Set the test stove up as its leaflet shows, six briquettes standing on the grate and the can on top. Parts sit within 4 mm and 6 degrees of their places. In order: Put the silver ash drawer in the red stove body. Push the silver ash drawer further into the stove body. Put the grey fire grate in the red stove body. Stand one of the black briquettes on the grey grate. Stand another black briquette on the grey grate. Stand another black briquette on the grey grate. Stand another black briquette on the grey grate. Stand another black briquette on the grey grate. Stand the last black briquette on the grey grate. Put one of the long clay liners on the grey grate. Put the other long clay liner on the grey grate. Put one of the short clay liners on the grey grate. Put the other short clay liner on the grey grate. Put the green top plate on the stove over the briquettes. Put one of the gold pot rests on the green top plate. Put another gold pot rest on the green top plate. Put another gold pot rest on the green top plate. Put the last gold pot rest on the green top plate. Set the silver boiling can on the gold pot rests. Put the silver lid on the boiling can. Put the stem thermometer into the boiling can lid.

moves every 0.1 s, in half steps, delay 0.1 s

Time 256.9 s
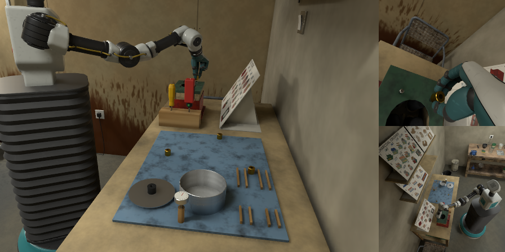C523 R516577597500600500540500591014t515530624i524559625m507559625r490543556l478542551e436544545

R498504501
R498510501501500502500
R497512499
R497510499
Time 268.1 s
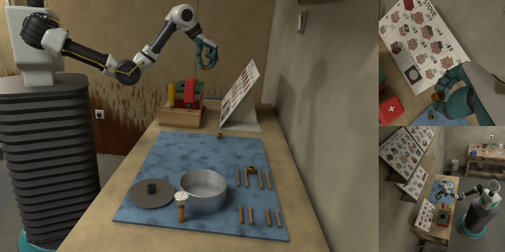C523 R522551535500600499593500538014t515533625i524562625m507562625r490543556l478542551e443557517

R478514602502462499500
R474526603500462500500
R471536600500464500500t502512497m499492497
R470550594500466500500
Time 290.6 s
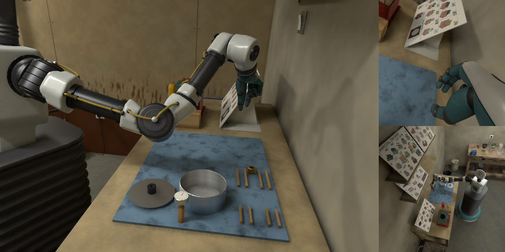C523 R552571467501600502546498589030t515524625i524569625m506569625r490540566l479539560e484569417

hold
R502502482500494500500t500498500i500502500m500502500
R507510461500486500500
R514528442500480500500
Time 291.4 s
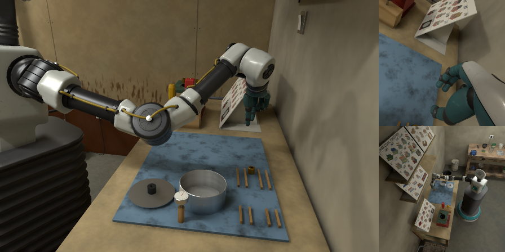C523 R556579454500600501532499595034t515522625i524571625m506571625r490540566l479539560e482566407

R509582453500484500500
R506578462499488498500
R504572473499490498500
R499558484
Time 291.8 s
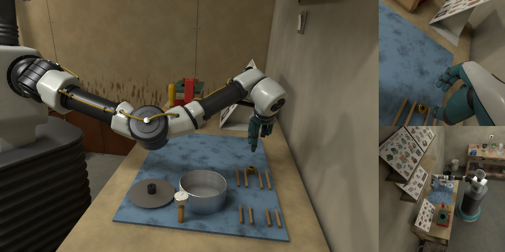C523 R559599442500600500518500598034t515522625i524571625m506571625r490540566l479539560e481567405

R497542492500498500500
R495522496
hold
hold
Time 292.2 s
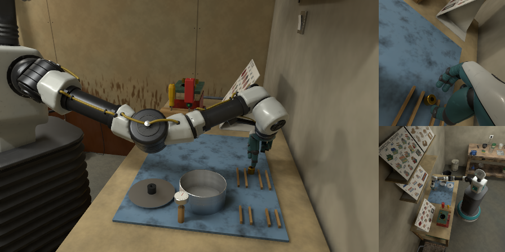C523 R560609440500600500515500599034t515522625i524571625m506571625r490540566l479539560e481570406

hold
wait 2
R493494497
hold
hold
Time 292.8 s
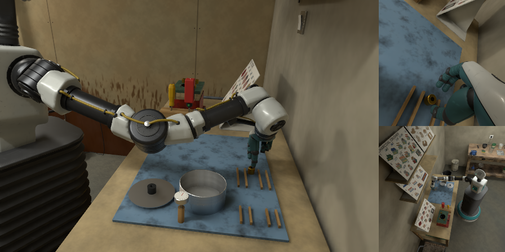C523 R560609440500600500515500599034t515522625i524571625m506571625r490540566l479539560e480570406

hold
R494518502500502500500
R494536502500506500500
R494540502
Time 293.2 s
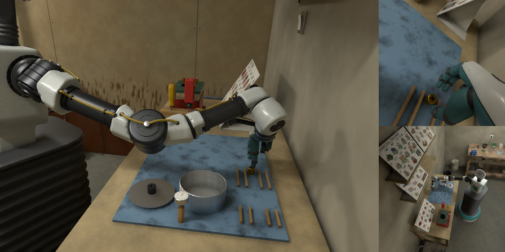C523 R560610440500600500516500599034t515522625i524571625m506571625r490540566l479539560e480570406

R494528499
R494514499
hold
hold
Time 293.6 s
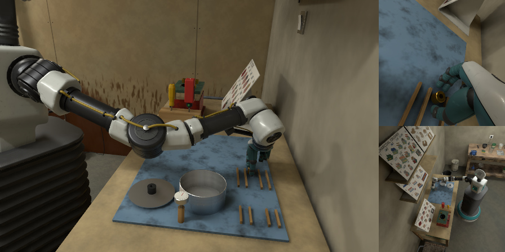C523 R560617440500600500518500598034t515522625i524571625m506571625r490540566l479539560e479573405

hold
Rt500506500i500496500m500495500
hold
Rt500506500i500496500m500495500
Rt500505500i500495500m500494500
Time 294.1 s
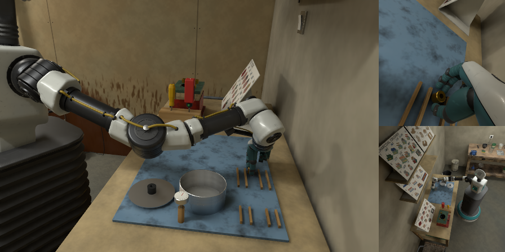C523 R560617440500600500518500598025t515527625i524568625m506567625r490540566l479539560e479573405

Rt500505500m500495500
Ri500495500m500494500
Rt500500499i499495500m500499500
R496496501i499495500
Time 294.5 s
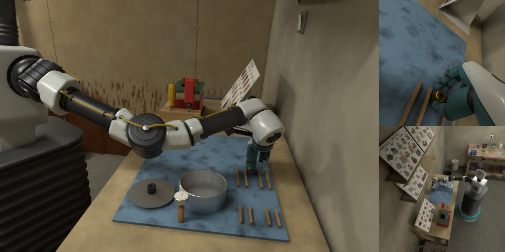C523 R560617440500600500518500598017t515530625i524563625m506562626r490540566l479539560e479573405

Ri500495500
Rt501506499i500500499m500496499
Rt501512498i500499499m500494498r500500497l500500498
Rt501508499i499501500m500496499
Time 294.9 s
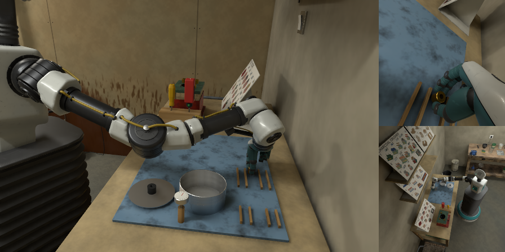C523 R560617440500600500518500598016t515530624i524560625m507561626r490540566l479539560e479573405

Rt500507498i499498499r500500497l501500497
Rt500507498i499496499m499495498r500500497l501500497
R494486499t500508498r500500497
R494468499r500500497l500500497
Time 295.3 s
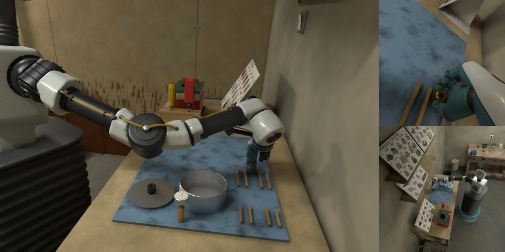C523 R560617440500600500518500598015t515531624i524561625m506561626r490540562l479539556e479573405

R494444502t500509498r500500497
R492422510l500501498
R488408525500502500500r500501498l500501498
R484402540
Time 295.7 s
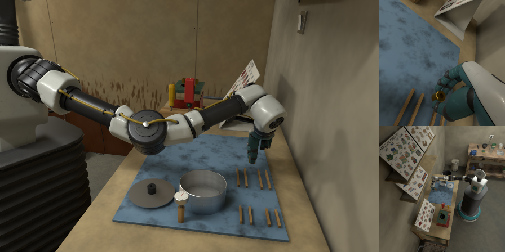C523 R560605442500600500518500598015t515531624i524561625m506561626r491540559l479539553e480570404

R481402554500504500500m500494498r499501498l500501498
R479404565500504500500t499509497i499496498
R477414572500504500500r499501499l500501499
R476420577500504500500t499510497r500502499l500501499
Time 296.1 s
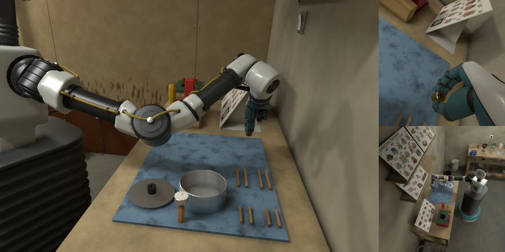C523 R556585454500600500521500598014t515531624i523561625m506561626r490541557l479541551e482567410

R474426583500504500500m500494497
R472430590500506500500i500496499
R470436591500506500500
R467440593500504500500t500511497
